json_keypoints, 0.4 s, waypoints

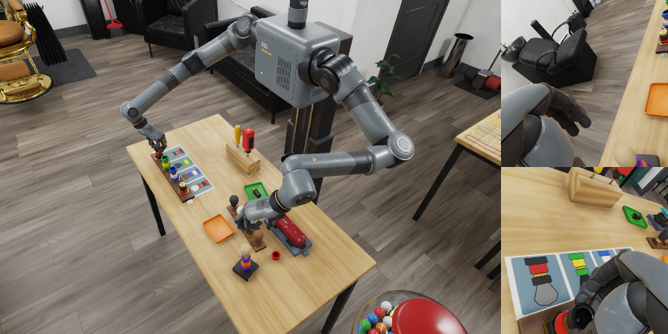R 509 -385 85, 7 -8 -99, -63 77 -11, 25, tips 17 24 123, 25 66 124, 6 66 124, -13 40 66. L 470 371 288, 0 0 -100, -76 65 0, 58, tips 17 -10 124, 27 -84 125, 6 -85 125, -13 -40 66. Base. Camera 814 811 1064, -42 -59 -69, -82 57 1
{"right": {"points": [501.3, -374.8, 204.1, 523.5, -402.3, 87.2, 495.0, -367.4, 82.4], "thumb": [16.5, 23.9, 123.0], "index": [25.2, 65.8, 124.2], "middle": [5.6, 65.7, 124.1], "ring": [-13.1, 40.3, 66.0]}, "left": {"points": [469.6, 370.9, 407.8, 439.7, 395.8, 287.8, 499.4, 345.4, 287.9], "thumb": [16.6, -9.5, 124.0], "index": [26.9, -83.7, 124.8], "middle": [5.6, -84.6, 124.8], "ring": [-13.1, -39.9, 66.2]}, "base": [0.0, 0.0, 0.000]}

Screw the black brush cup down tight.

{"right": {"points": [512.4, -373.1, 202.2, 506.6, -398.8, 84.3, 511.9, -371.0, 81.4], "thumb": [23.3, 70.2, 100.0], "index": [23.2, 42.6, 115.1], "middle": [5.6, 42.6, 112.9], "ring": [-13.2, 40.3, 60.8]}, "left": {"points": [469.6, 370.5, 408.0, 438.9, 395.3, 288.1, 498.8, 344.9, 287.8], "thumb": [16.6, -9.6, 124.0], "index": [26.9, -83.9, 124.8], "middle": [5.6, -85.1, 124.9], "ring": [-13.4, -40.6, 64.8]}, "base": [0.1, -0.1, 0.000]}
